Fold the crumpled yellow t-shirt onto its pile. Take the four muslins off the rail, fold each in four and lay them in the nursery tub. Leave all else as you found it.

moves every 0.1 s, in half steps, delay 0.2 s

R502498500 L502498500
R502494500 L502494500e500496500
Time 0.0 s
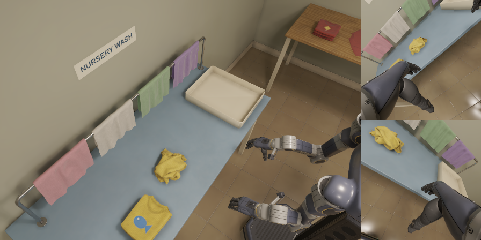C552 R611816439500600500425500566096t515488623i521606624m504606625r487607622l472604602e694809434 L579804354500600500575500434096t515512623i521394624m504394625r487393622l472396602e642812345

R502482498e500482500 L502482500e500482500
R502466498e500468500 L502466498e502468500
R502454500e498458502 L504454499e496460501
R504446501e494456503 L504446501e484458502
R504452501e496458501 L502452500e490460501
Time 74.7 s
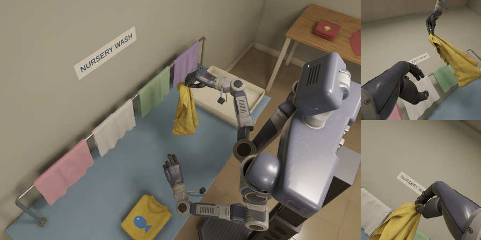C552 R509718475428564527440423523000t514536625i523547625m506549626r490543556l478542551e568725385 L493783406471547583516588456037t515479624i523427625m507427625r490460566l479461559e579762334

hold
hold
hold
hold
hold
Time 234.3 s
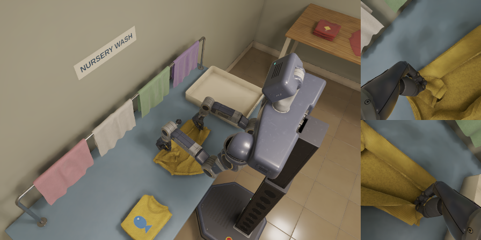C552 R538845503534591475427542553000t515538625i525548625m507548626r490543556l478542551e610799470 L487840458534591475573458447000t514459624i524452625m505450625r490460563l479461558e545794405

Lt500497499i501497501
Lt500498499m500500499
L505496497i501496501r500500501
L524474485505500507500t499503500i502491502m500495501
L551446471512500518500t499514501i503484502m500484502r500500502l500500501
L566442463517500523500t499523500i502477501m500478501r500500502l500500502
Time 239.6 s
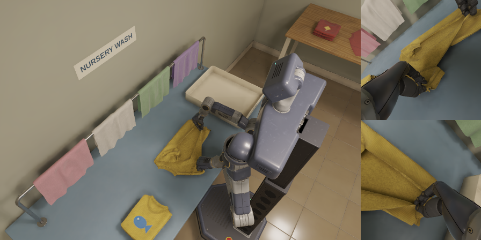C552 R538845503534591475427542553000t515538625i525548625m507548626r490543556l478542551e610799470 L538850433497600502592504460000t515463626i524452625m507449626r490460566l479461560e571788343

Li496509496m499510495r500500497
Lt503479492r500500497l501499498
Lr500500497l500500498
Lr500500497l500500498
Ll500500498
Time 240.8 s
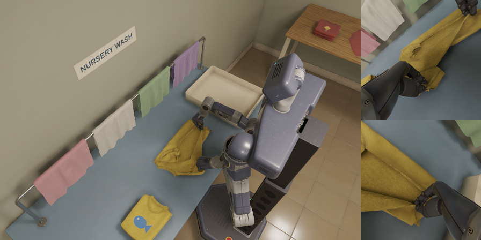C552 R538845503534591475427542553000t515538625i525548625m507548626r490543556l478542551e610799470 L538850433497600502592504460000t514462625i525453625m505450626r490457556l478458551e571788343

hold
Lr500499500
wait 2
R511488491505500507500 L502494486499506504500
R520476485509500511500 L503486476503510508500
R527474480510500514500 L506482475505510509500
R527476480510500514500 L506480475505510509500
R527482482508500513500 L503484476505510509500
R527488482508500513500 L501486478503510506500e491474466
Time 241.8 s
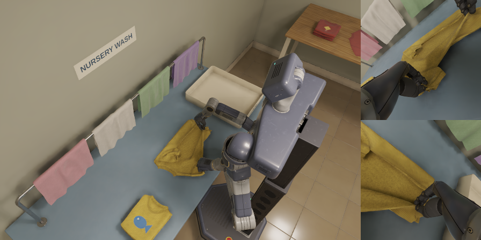C552 R542841500526595481423532556000t515538625i525548625m507548626r490543556l478542551e620799466 L539847429492600504588509454000t514462625i525453625m505450626r490457556l478458551e572783335

R529494480510500514500 L499488478503512505500
R529498480510500514500 L497490479501514504500
R529498480510500514500 L497492479501516504500
R531498478510500516500 L497492479502516502500
R531498478510500516500 L497492477502514502500
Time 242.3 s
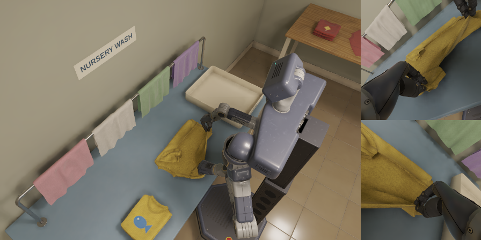C552 R549838495514599490420517558000t515538625i525548625m507548626r490543556l478542551e638797460 L538843423488599508582515444000t514462625i525453625m505450626r490457556l478458551e569775326

R529498478510500514500 L497494481502514502500
R518500486 L497498490
R506502497502500502500 L499500496
L500500500500500502500
L500500500
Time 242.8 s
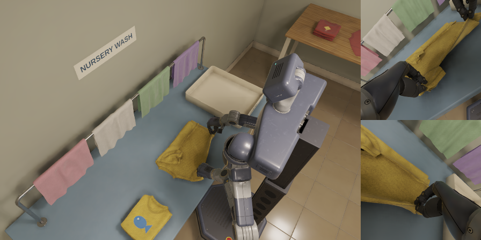C552 R555838490503600498419504559000t515538625i525548625m507548626r490543556l478542551e650792456 L537842419487599511575517436000t514462625i525453625m505450626r490457556l478458551e567770322

L500500500500500500500
R502498500
hold
hold
hold
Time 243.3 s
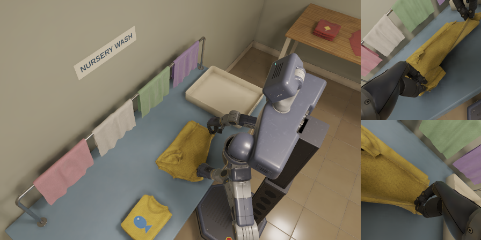C552 R555838490503600498419504559000t515538625i525548625m507548626r490543556l478542551e650792456 L537842419487598511575517436000t514462625i525453625m505450626r490457556l478458551e567770322

R498500502498500498500 L493476505496500497500
R495500503497500495500 L486454510493498493500
R495500505497500495500 L482452514493496491500
R493500505497500495500 L477458517491496491500e472524516
R493498505497500495500 L471460522491496489500
R493498507495500493500 L464464527491498489500
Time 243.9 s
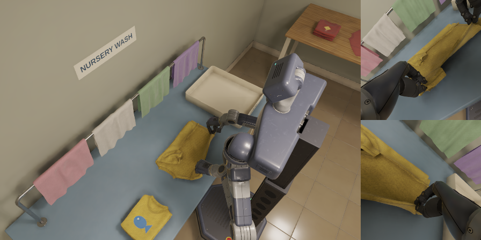C552 R554838491506600496419507559000t515538625i525548625m507548626r490543556l478542551e647793457 L533833421492599507577511437000t514462625i525453625m505450626r490457556l478458551e563773324

R493498507495500493500 L462472529489498488500
R491498507497500495500 L459480531489496488500
R491500507495500493500 L459488533489496488500
R489500509493500491500 L459496533490496486500
R486500512495500491500 L457500534490496486500
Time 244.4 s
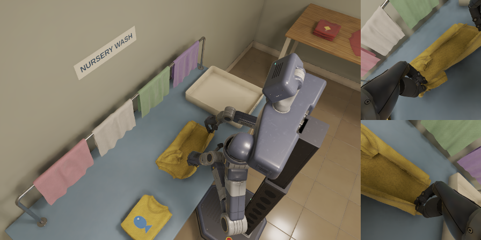C552 R551838493511599492420514558000t515538625i525548625m507548626r490543556l478542551e640796459 L523826428503600497579496439000t514462625i525453625m505450626r490457556l478458551e560787340

R486502512495500491500 L455500534490496486500
R484502512493500493500 L457500532490498486500
R484502512493500493500 L459502533489498488500
R486504510495500491500 L459508533491498489500
R486506510495500491500 L461516531491500489500
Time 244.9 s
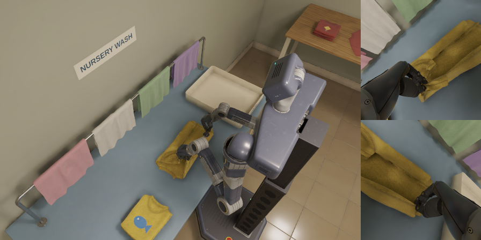C552 R547838496519597486422524557000t515538625i525548625m507548626r490543556l478542551e629799463 L511826438517598488579479442000t514462625i525453625m505450626r490457556l478458551e562799370

R486508510493500491500 L462524529491500491500
R486510510493500491500 L464528527493500491500
R486514510493500491500 L466530526493500491500e494490576
R487516508493500491500 L468532524493500491500
R487518508495500491500 L472536524493500491500
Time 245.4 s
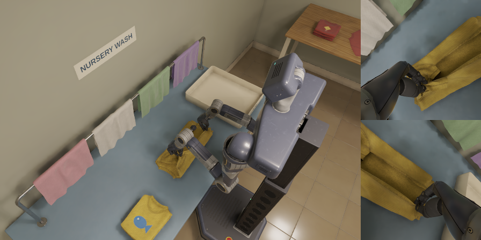C552 R543841499528594480424535555000t515538625i525548625m507548626r490543556l478542551e619799466 L501832446528594480576466445000t514462625i525453625m505450626r490457556l478458551e560798394

R489518509495500493500 L473536520493500493500
R493512505497500495500 L484522512
hold
hold
hold
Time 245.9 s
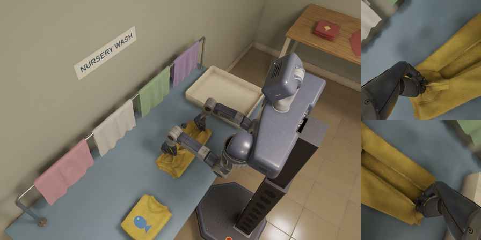C552 R540845501534591475427542553000t515538625i525548625m507548626r490543556l478542551e613799469 L494840451534590475573457447000t514462625i525453625m505450626r490457556l478458551e557795405

hold
hold
Ri496492497m498491495 L500500500t503480493i496508497m500509495
R500498500t501512496i498499499m498498497r500499502l500499501 L498500500t502488495i498501499m501502497r500501502l500501501
Rt500499499i500509501m499509499r500498507l501498505 L498498500t502501499i499491501m502491499r500501504l501502505
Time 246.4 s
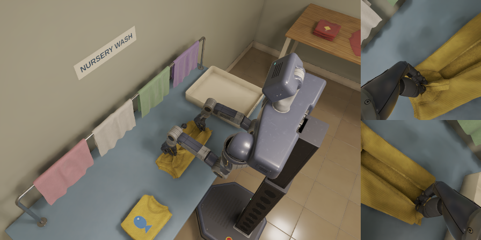C552 R541845501534591475427542553000t515538625i525548625m508548626r490543556l478542551e613799469 L494840451534591475573458447000t514462625i525453625m505450626r490457556l478458551e557796404

R500498500t500490499i500513500m500516499r500499506l500499505 L498498500t501510500i499488500m502485500r500502508l501503506
Rt500488500i500517500m500516500r500499504l500499504 L500498502t501513500i500483501m501486500r500501504l501502506
R500498500i499511500m499510501r500500502 L500500502t500510500i500488500m500492500r500500502
R500498500i499505500m499503500r500500502l500500502 L498500500t500503500i500494500r500500502
R500498500t500499500r500500502 L498498500l500500501
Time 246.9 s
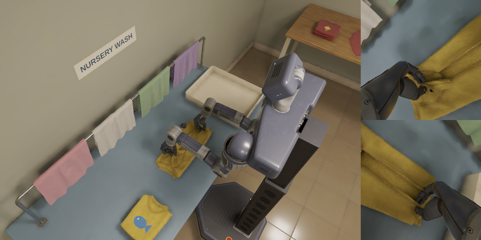C552 R540845501534591475427542553020t515529624i525564625m507565625r490541562l478540556e613799469 L494840452534591475573458447020t515471624i524437626m507435625r490459563l479461558e557795405

Rr500500502l501500502 Lr500500502
Lr500500502
Rr500499501
Lr500501501
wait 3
L503500496
hold
hold
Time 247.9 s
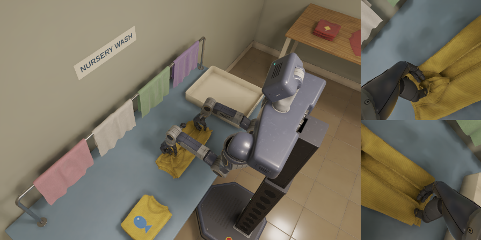C552 R540845501534591475427542553024t515527624i524566625m506566625r490540566l479540559e612799469 L493840452534591475573458447023t515472624i524434625m506434625r490460566l478461559e557795406

hold
R491492505 L491492507
R482486512 L480486515
R484482512500498500500 L477484517
R491480507500496502500 L480482513502504500500
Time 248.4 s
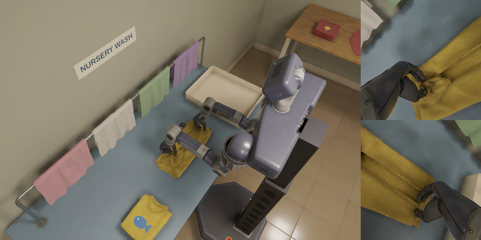C552 R538843502534591475427542553024t515527624i524566625m506566625r490540566l479540559e610799470 L491839453534591475573458447023t515472624i524434625m506434625r490460566l478461559e555794408

R496476497503490508500 L483480506505512505500
R500474488506482513500 L486476502511522510500
R499474480508478515500 L485476494512528512500
R497472475508478515500 L479476489512528512500
R496470471508478515500 L476476487514526512500
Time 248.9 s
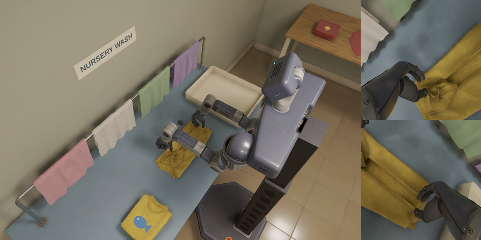C552 R536837502529594483417534545024t515527624i524566625m506566625r490540566l479540559e612799469 L485833455525594477567466434023t515472624i524434625m506434625r490460566l478461559e553793410

R497470463506478515500 L474474480514526512500
R500468456506478515500 L475472474512528512500
R502468456506480513500 L480472473511526510500
R502480472503488508500 L488482482507516505500
R501494490
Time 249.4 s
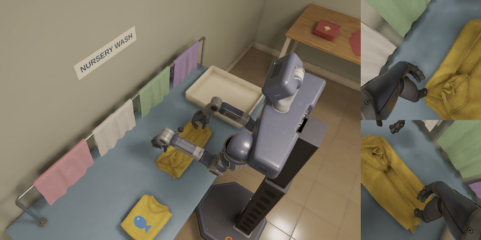C552 R535829492518598494406519528024t515527624i524566625m506566625r490540566l479540559e620799466 L478826450509598484550481415023t515472624i524434625m506434625r490460566l478461559e551794407

R500500500500500500500
hold
hold
R502498498
R495498475500492500500t500491500i500509500m500509500 L501500494502506502500t500509500i500492500m500492500
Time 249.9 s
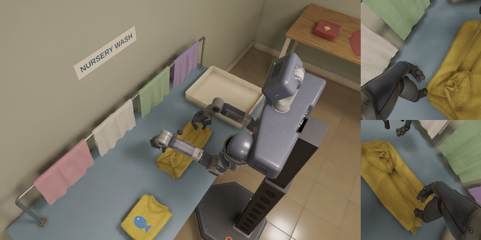C552 R535828491517598495405517527024t515527624i524566625m506566625r490540566l479540559e621799466 L477826450509598485548483414023t515472624i524434625m506434625r490460566l478461559e550794407

R482498437500480500500t500483500i500517500m500517500 L496504487508518503500t500515500i500486500m500486500
R472500413500472500500 L492506483512528504500
R468500407500470500500 L490508483512530502500t500507500
R468500411500470500500 L492508483512530502500
R469498415500470500500 L494508485514530504500
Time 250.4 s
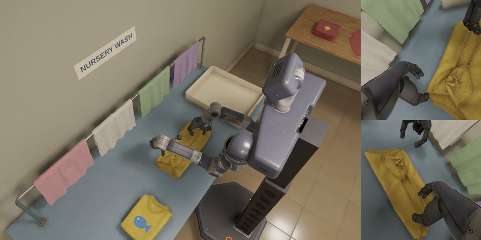C552 R529828474518598499402518508056t515511624i524582625m506583625r490540566l479540559e618799467 L475827447504599491532490406051t515486624i524420625m506420625r490460566l478461559e548795405

R469498421500470500500 L496510487512530504500
R468498425500470502500 L497510492512530504500
R465500429498470502500 L499510494512530502500
R463500434498472502500 L501510494510526501500e480492511
R458504436500474502500 L501510496510522501500
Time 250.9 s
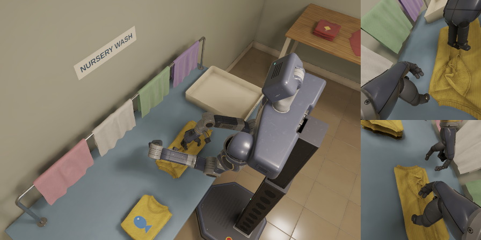C552 R520828453517598504404518480058t515510624i524583625m506583625r490540566l479540559e608798469 L474830444500600502503502400052t515487625i524420625m506420625r490460566l478461559e544794404

R455508433500476502500 L505512497508522499500
R455512433498476502500e445484488 L505512495506520499500
R456518435498476502500 L505512497508518499500
R460522438500476502500 L505514497508518499500
R465524445500476502500 L505516497506520497500
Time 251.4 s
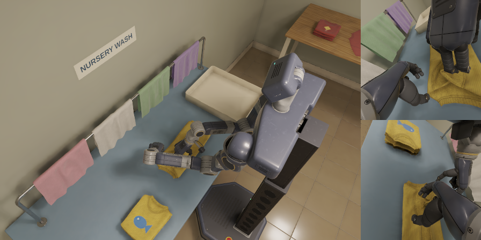C552 R507832435516598507411517457058t515510624i524583625m506583625r490540566l479540559e593794467 L474834443502599510483510402052t515487625i524420625m506420625r490460566l478461559e540792406

R472524458497476504500 L505516497506520497500
R480526471497476504500 L505516497508520499500
R490526483498482502500 L502518498506514501500
R499524494500490502500 L502520500502508500500
R502526500 L504524501
